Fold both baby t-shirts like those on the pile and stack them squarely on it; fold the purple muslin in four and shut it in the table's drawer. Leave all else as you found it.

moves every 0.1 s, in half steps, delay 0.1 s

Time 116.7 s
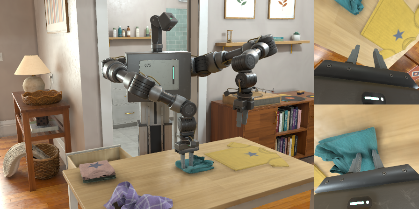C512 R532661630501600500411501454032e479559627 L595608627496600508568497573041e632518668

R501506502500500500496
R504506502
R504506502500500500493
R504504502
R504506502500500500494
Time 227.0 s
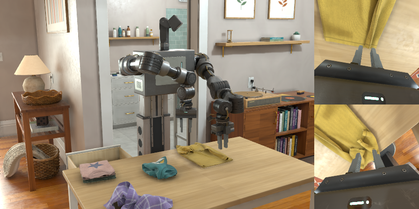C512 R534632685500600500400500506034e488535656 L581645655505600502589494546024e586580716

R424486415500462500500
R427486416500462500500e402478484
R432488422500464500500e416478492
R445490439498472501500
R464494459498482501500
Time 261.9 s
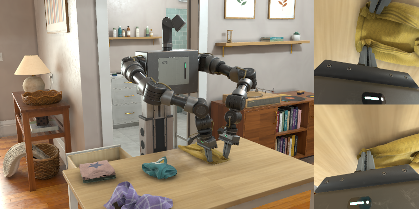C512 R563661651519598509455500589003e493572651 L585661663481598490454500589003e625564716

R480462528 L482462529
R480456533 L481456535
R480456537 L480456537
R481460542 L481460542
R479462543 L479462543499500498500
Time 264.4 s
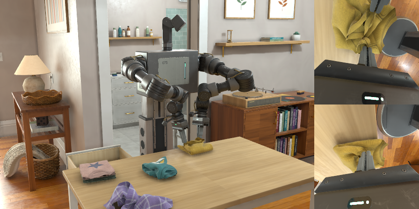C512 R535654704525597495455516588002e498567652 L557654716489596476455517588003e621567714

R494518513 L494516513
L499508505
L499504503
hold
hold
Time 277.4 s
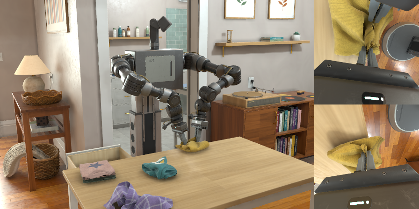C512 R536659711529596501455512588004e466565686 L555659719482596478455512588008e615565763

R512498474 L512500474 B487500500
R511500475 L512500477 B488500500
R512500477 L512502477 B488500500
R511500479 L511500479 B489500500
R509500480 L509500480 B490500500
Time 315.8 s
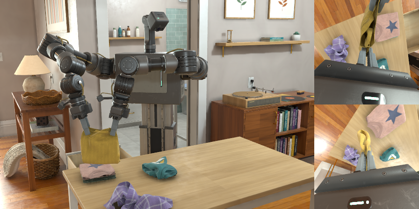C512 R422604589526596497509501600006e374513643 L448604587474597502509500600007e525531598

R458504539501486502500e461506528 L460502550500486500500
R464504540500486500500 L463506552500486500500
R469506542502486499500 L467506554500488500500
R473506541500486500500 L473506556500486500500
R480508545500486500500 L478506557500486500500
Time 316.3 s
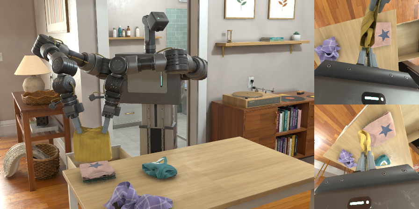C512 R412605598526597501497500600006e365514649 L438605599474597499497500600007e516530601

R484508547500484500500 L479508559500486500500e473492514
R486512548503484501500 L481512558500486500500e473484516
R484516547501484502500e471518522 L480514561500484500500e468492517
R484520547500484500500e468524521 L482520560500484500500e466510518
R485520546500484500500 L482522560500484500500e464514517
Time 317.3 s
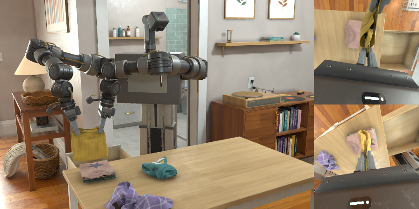C512 R404614621525597507471500596006e352519660 L429614628475597492471500596007e499533609

R494524536500488500500e480528514 L494524548500488500500
R496518528500492500500 L496518537500492500500
R500510519500494500500 L500512523500494500500
L502506511
hold
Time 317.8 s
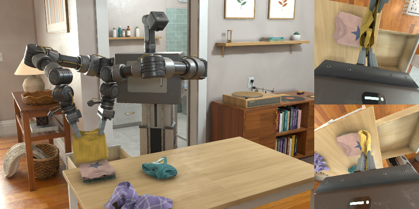C512 R403619629524597510463500593006e348525664 L427619639476596490463500593007e492537614

hold
R500500500
hold
hold
hold
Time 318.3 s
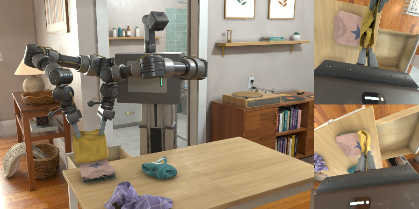C512 R403619629524597510462500593006e348525664 L427619639476596490463500593007e492537614

L501498497
hold
hold
hold
hold
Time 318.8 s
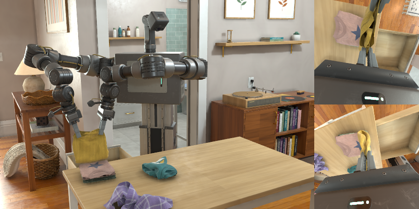C512 R403619629524597510462500593006e348525664 L427619639476596490463500593007e492537614

hold
R501504502 L501504502
R501508502 L502508503
R501516502 L502516503
R501522502 L500522504502498499500
R502526503501500502500 L500526504
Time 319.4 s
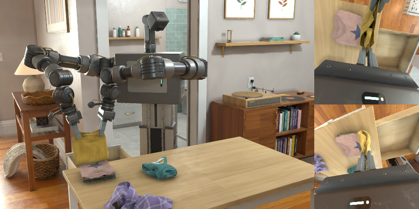C512 R403621630524597510462500593006e348526663 L427621639476597490462500593007e492538614

R503526501 L502526503503500501500
R504520495507500503500 L505522497507500503500
R506516487509500504500 L509516488509500504500
R510510478512498504500 L512512477512498504500
R513510471513498506500 L512508470513500506500
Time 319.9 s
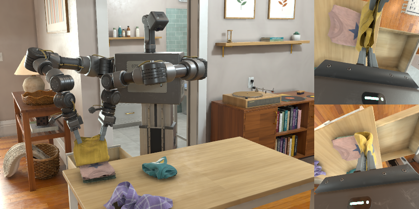C512 R404627628522596515462494592006e352529657 L428627638474597495462494592007e496544611

R514510468513500506500 L513508467513500506500
R513510467513500506500 L513510467513500506500
R512510470512500504500 L512512470512498504500
R511512472512500504500 L511512472512500504500
R511514475510500506500 L511514475512500504500e535514481
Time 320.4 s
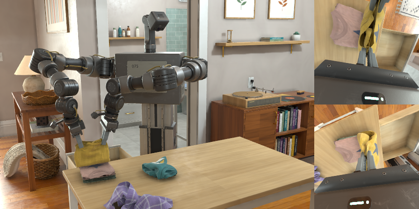C512 R407629621518595525463484591006e361530647 L431629631470595504462484591007e505548605

R511516475510500506500 L511516475512500504500
R510516478510500506500 L510516478512500504500
R510516478512500504500 L510516478513500506500
R510518478512500504500 L510518478512498504500
R509520476510500506500e543528467 L509518476512498504500
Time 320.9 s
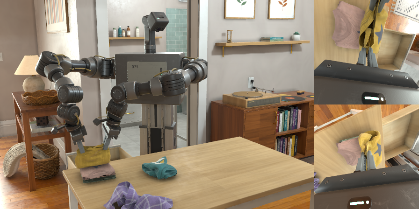C512 R410633615514593534464473589006e372534638 L433633625466593514463473589007e513553601

R508520479510500506500 L508520479512500504500
R508520479509500504500 L507520477510500506500
R508520479509498504500 L509520480509500504500
R508520479509500504500 L511520479509500504500
R509520480509500504500 L508520479509500504500
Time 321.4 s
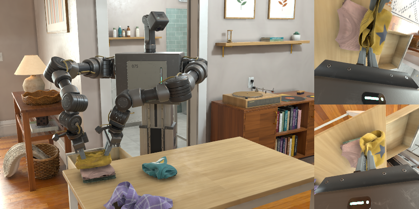C512 R412638609511590542464465586006e384540631 L436638619463590522464464586007e520559599

R508522482510500506500 L509522480509500504500
R508524482509500504500 L507522480509500504500
R508524482509500504500 L508524482509500504500
R508524482507500503500 L507526484509500504500
R507526484505500504500 L507526484
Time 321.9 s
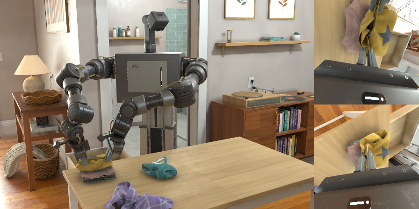C512 R414644605508587549466457583006e399547625 L438644614461587529466457583007e523564599

R506526487504500502500 L506524487504500502500
R506522490504500502500 L506520490504500502500
R504516491 L505516492
R503510493503498501500 L503510493503498501500
L501506497
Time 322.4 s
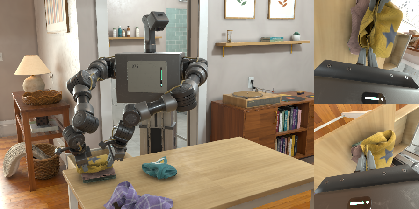C512 R415649602507585552467453582006e412556623 L439649611459585532467453582007e525568599

R500504500500500500500
hold
hold
hold
R501498495499500498510 L502500496497502499509
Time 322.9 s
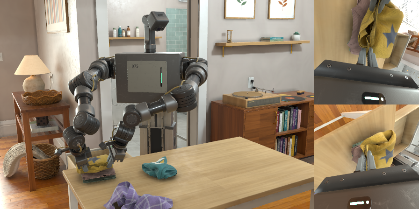C512 R415649602506585552467453582006e413556623 L439649611459585532466453581007e525569599

R502494492496500498524 L502496492496502498523
R503490489493500497500 L502492492493502497500
R502490492493500497523 L500490493493500497514
R500490493493500497500 L503490493493500497500
R503492493493500497500 L503492493493500497500
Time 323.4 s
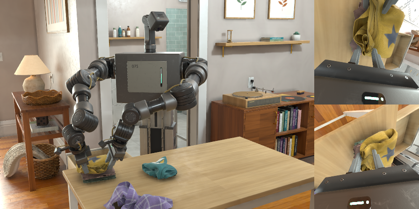C512 R416648600508587549466456583033e411554623 L439648610460587529466457583032e525567599

R504492491 L503492493
R503494493496500498504 L501494495495500499504
R503494493495500499500 L500494493495500499500
R501494495493500497500 L503494493493500497500
R501494495493500497500 L502494496493500497500
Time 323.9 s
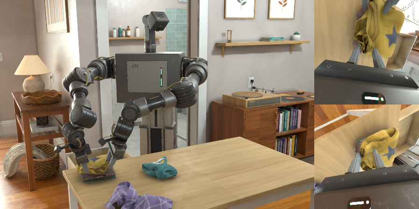C512 R416646598510589545465461585037e407552623 L440646608462589525466461585036e524564598

R502494496493500497504 L502496496493500497504
R502496496495500499500 L502498496495500499500
R502496496495500499500 L502498496496500498500
L501498497
hold
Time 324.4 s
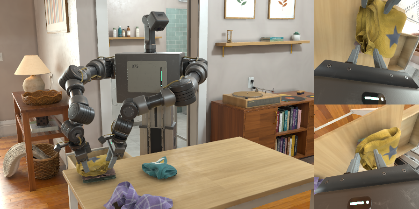C512 R417645597511591541464466587041e402550624 L441645607464591521465466587040e524562598

hold
hold
R502502499499502498500 L501498497497500499500
R504502495496502498500 L501498495495500499500
R506500490493500497500 L504498488492500498500
R510500485491500496500 L506498483489500497500
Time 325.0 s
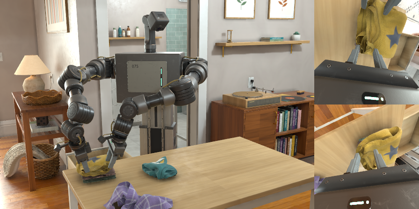C512 R417645597512591539465467587041e400549624 L441645606465591520465467588040e523562598

R513500478488500496500 L509498476488500496500e495480499
R513500476485500495500 L510500473485500495500
R511500472484500493500 L509500472485500495500
R511500472484500493500 L509500472485500495500
R511502472484500493500 L510500473484498493500
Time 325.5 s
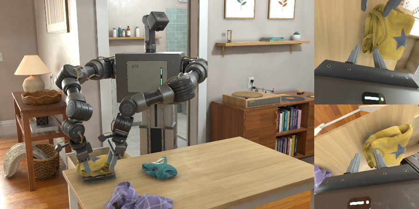C512 R420645591516594530463478590041e397549625 L442645601468594510464478590040e522558598

R511500475484500493500 L511500475484498493500
R510488478485500495500 L510490478485500495500
R509474480485502495500 L509476480485500495500
R507464484488502496500 L507464484488500496500
R504460491490500494500 L506460490488500496500
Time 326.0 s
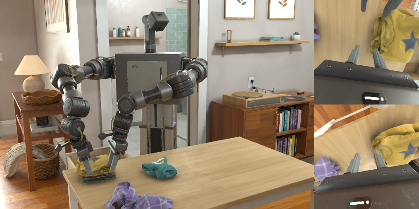C512 R422643585521596518463491592041e391547627 L445643594472596498462491592040e521554598

R501458495 L501460495
R500462500496500498500 L501462502496500498500
R500464504497500499500 L498464504
R498464508497500499500 L498466508499500498500e496468500
R496464512 L496464512497500499500
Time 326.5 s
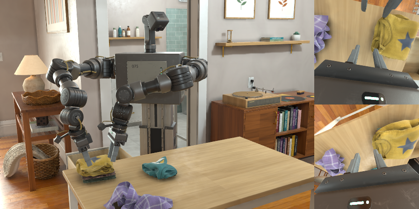C512 R423634584523596512463497593041e386541630 L445634593475596492462498592040e520547598

R492464514497500499500 L493464516
R492466518 L492468521
R492466521 L492466521499500498500
R491470524499500498500 L493468523
R491474524 L492472521499500498500
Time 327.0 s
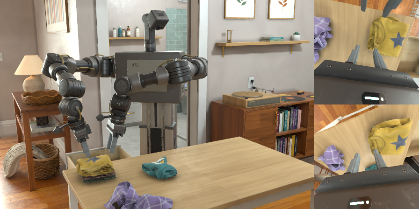C512 R421625588524597511463499593041e379534633 L444625597475596491462499593040e519540599

R492480518 L492480518
R496486512 L494488513
R499494505
hold
hold
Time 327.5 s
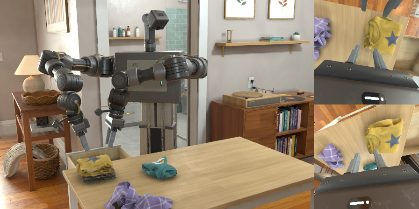C512 R420621592524596510463500593041e374532637 L442621601476597490462500593040e516537600

L500500500498500501500
hold
hold
hold
L500502504
L498506508500500500493
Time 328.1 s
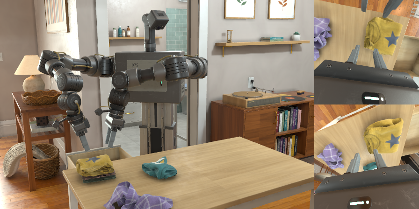C512 R420621592524596510463500593041e375532636 L442621601476596490462500593040e517537600

L495512515
L491518520502500499489
L489524525
L488530526500500500493
L489532528
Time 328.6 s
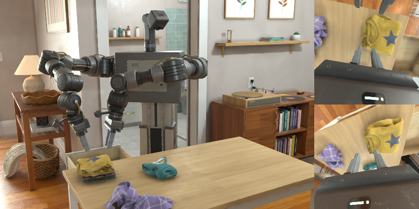C512 R420621592524596510463500593041e375532636 L441624605476597490462500592027e514540600

L489532525500500500494
L489532525
L488534523500500500495
L490536522
L491536520
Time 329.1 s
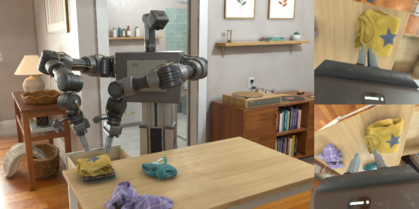C512 R420621592524596510463500593041e375532636 L438632611476597490462500593007e510546602

L492538518
L491540517
L491542517e481522511
L492540514500500500503e486524511
L498530504500500500503e494522506
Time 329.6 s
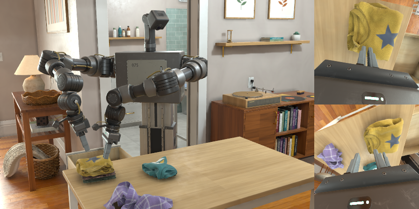C512 R420621592524596510463500593041e375532636 L435642615476597490462500593007e506553605

L504520491500500500503e504516500
L512514474500500500497e512504493
L516508460e519498489
L519504454e527502486
L518502456e525500487
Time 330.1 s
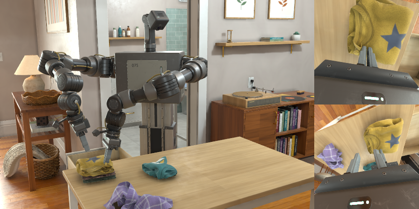C512 R420621592524596510463500593041e375532636 L437647612476597490462500592004e507556604

L518502459
L516502460
L517498462
L516492465
L517480469
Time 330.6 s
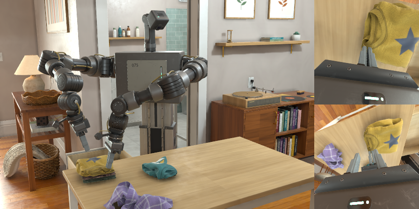C512 R420621592524596510463500593041e375532636 L441648602476597490462500592004e512556602

L517468474
L513462483
L510462494
L510462501
L509462504
